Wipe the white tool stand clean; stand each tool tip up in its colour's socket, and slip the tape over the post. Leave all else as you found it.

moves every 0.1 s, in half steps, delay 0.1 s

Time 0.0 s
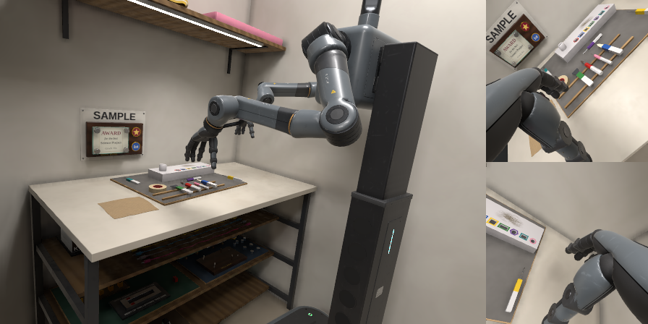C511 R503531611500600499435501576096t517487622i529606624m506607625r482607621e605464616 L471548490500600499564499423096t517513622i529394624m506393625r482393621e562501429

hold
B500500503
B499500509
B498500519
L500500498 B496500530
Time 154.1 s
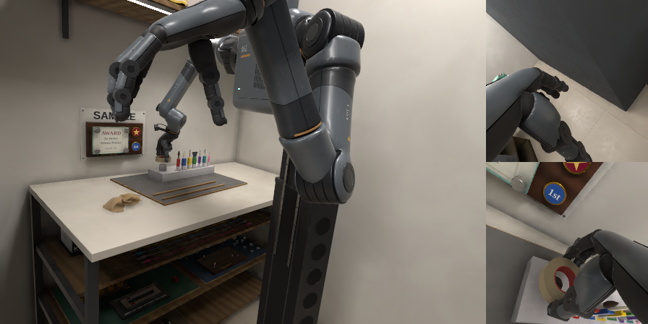C511 R409568580501600499443501582065t517504623i527585625m506585625r486542557e457438566 L482500336500600500589500546096t517513622i529394623m506393625r482393621e542524377

hold
R502500500
hold
R500500498
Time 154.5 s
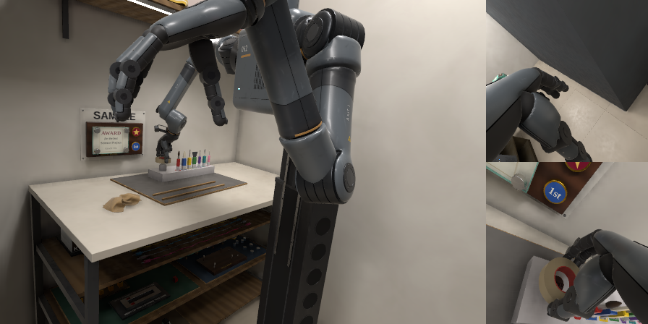C511 R409568580500600499443501582065t517504623i527585625m506585625r486542557e456438565 L482500336500600500589500546096t517513622i529394623m506393625r482393621e542524377

R498500498
R498504498500498500500
R498508498500496500500
R500512498
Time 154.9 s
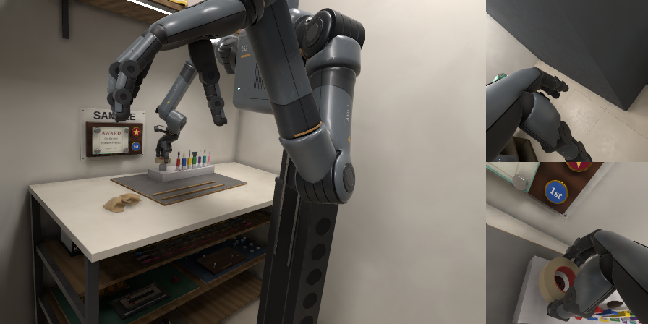C511 R408569580500600499443501582065t517504623i527585625m506585625r486542557e455439565 L482500336500600500589500546096t517513622i529394623m506393625r482393621e542524377

R500512498
R500510500
R500510500
R500510500
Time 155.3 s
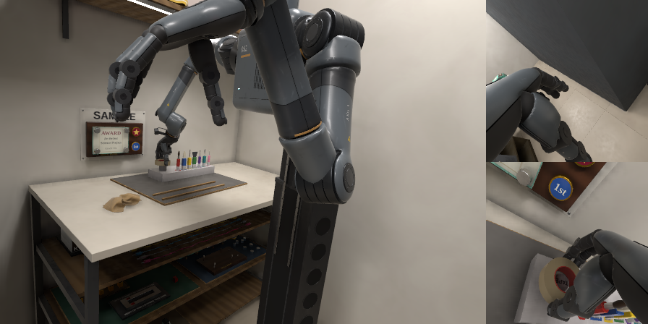C511 R408571580500600499442501581065t517504623i527585625m506585625r486542557e453440565 L482500336500600500589500546096t517513622i529394623m506393625r482393621e542524377

R500512500
R500514498
R500514496
R498494498500500500500
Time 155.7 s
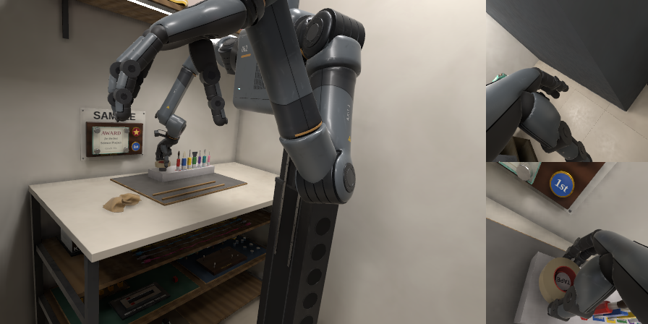C511 R409574580500600500442500581065t516504623i527586625m506585625r486542557e451442564 L482500336500600500589500546096t517513622i529394623m506393625r482393621e542524377

Rt503511500
hold
hold
hold
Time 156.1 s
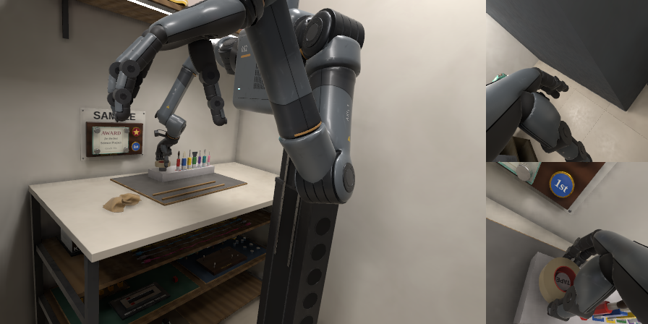C511 R409573580500600500442500581065t517504623i527586625m506585625r486542557e452442564 L482500336500600500589500546096t517513622i529394623m506393625r482393621e542524377

hold
R500490494
R500480492
R502476494
